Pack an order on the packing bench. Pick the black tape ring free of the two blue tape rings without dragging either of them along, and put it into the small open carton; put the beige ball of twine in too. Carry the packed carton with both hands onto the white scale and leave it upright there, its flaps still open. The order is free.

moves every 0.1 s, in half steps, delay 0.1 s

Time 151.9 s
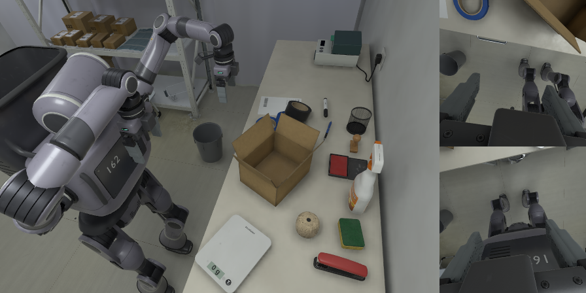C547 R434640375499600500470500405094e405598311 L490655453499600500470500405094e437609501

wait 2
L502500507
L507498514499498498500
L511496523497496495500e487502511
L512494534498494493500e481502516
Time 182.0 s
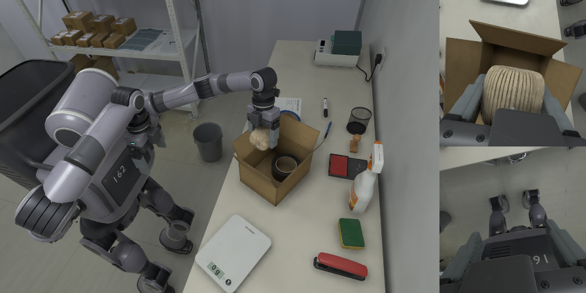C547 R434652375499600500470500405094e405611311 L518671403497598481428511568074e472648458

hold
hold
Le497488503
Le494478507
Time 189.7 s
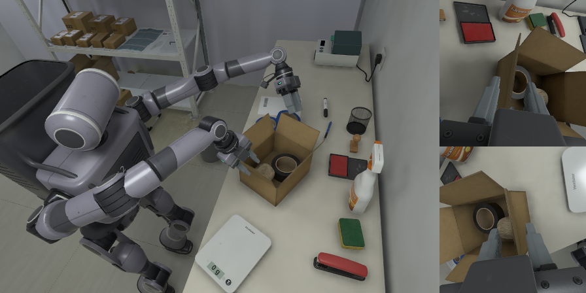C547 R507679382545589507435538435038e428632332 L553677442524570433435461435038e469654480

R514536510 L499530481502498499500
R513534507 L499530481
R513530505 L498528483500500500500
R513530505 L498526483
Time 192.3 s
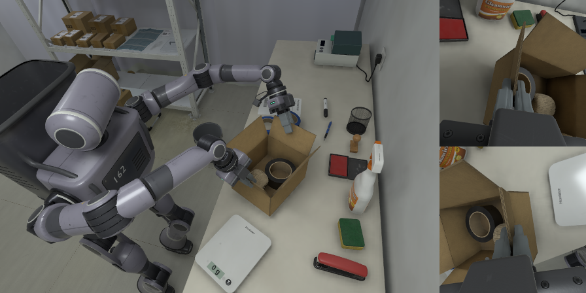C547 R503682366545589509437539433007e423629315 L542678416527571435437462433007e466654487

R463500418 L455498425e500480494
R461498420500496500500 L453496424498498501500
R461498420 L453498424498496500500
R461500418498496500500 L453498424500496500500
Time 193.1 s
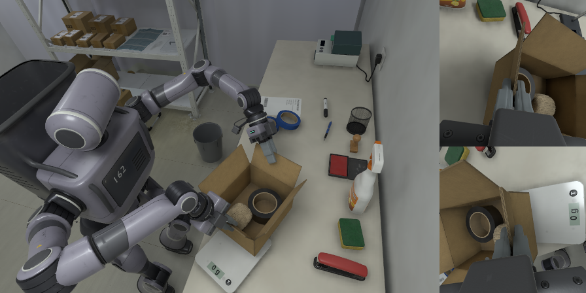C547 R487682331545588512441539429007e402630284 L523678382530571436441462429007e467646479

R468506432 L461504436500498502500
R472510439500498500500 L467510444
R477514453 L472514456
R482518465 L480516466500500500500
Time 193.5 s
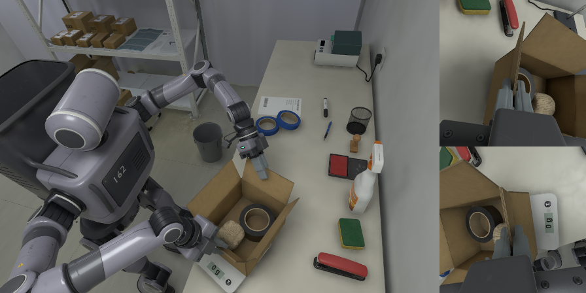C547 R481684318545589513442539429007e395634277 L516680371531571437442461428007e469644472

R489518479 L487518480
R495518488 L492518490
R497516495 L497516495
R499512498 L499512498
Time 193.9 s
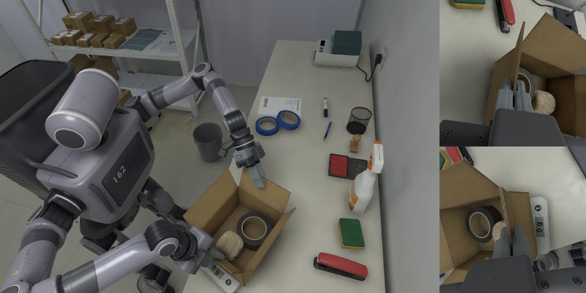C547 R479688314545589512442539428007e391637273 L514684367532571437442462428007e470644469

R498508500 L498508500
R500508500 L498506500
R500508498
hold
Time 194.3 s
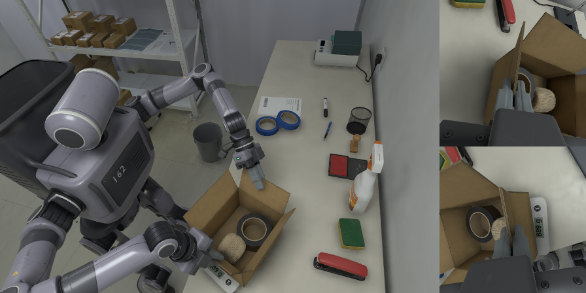C547 R479688314545588512442540429007e391638273 L513685367532571437442462428007e470645469

hold
hold
R500500498500500500500 L500500498
hold
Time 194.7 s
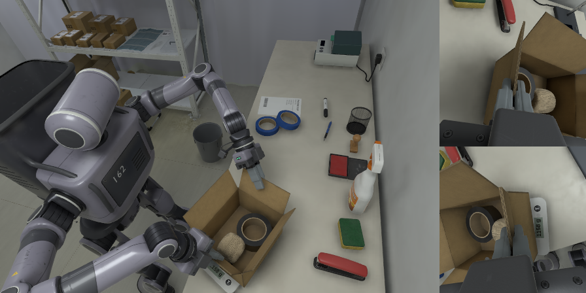C547 R479688314546588512442540429007e390638273 L513685367532571437442462428007e470645469

hold
hold
R500498500
hold
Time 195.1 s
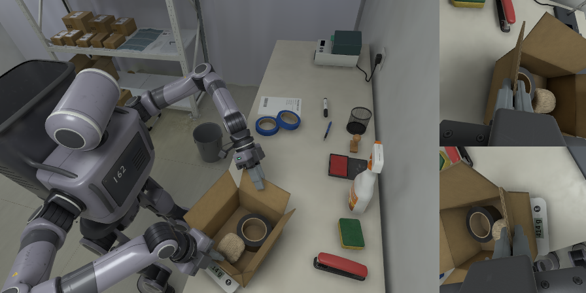C547 R479688314546588512442540429007e390638273 L514685367532571437442462428007e470645469

hold
hold
hold
R500500500500500500533 L500500500500500500533
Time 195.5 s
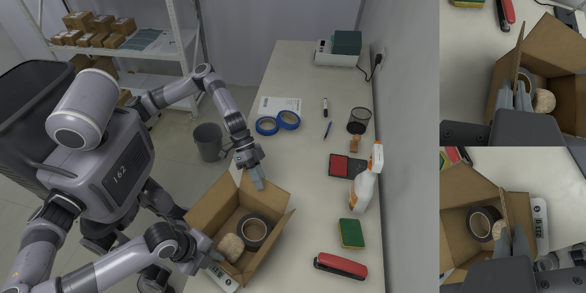C547 R479688314545588512442540429007e390638273 L514685366531571437442462428007e470645469

hold
hold
hold
hold
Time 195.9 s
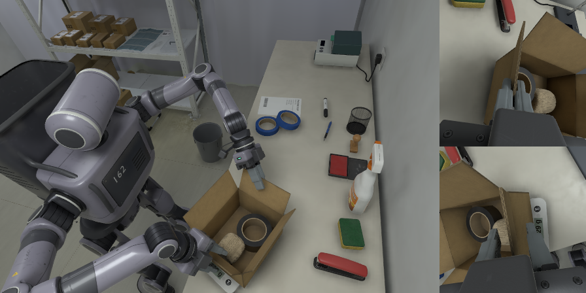C547 R479688314546588512442540429040e390638273 L514685366532571437442462428025e470645469

hold
hold
hold
R498498500 L500498502
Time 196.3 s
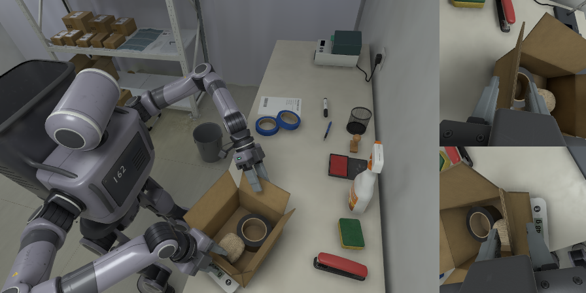C547 R479688314545588512442540429040e390638273 L514685366531571437442462428040e470645469

R496494499500500502500 L498492508
R491480496 L498480514
R485464492 L498466522
R478452488 L496454530500500500540
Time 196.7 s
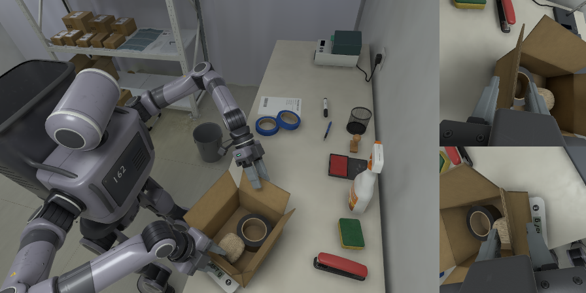C547 R477684313545589512442539428040e389637273 L513681369531571437442462428040e469644471

R470446486 L495448536500500500540
R459446483500500500540 L493450546500500500540
R447450480500498500540 L490452557500500500540
R439454480500498500540 L488456565500500500540e476490552
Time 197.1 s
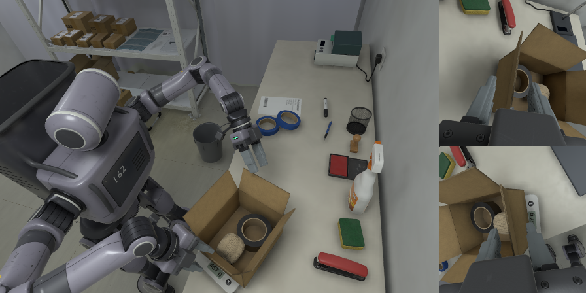C547 R470674310545588512442539428040e383636271 L512671377532571437442462428064e467642477

R435458479500500502540 L487456567500500500515e472488553
R443466481500500502540 L490466557
R458476485500500500521 L492476539
R477488492 L496488522
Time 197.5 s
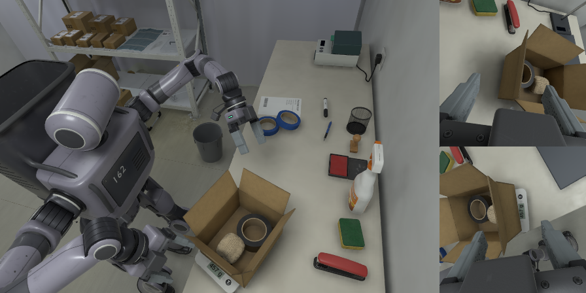C547 R457665305545588512443539428094e371638267 L509662391532571437442462428093e461640489

hold
L500500502
R500500500
hold
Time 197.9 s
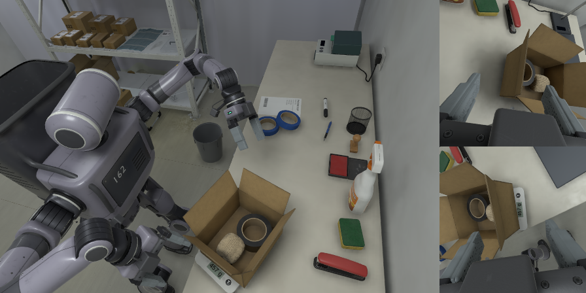C547 R456665305545589512443539428094e370638267 L509662393532571437442462428093e460640490

hold
hold
hold
hold
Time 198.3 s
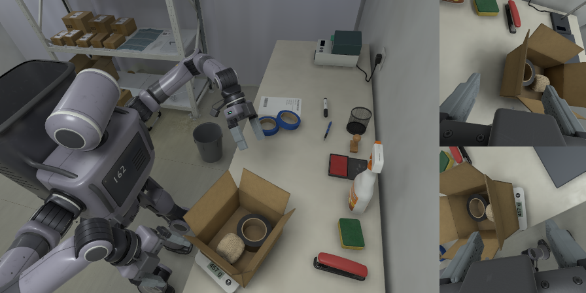C547 R456665305545589512443539428094e370638267 L509662393532571437442462428093e460640490

hold
hold
hold
hold
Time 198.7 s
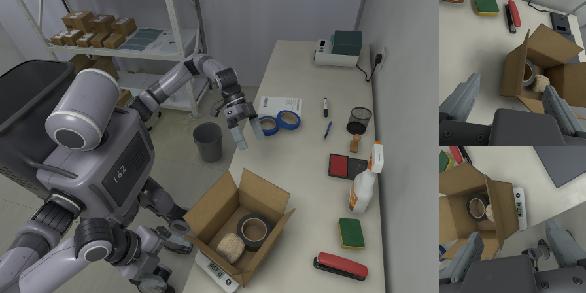C547 R456665305545589512443539428094e370638267 L509662393532571437442462428093e460640490

done
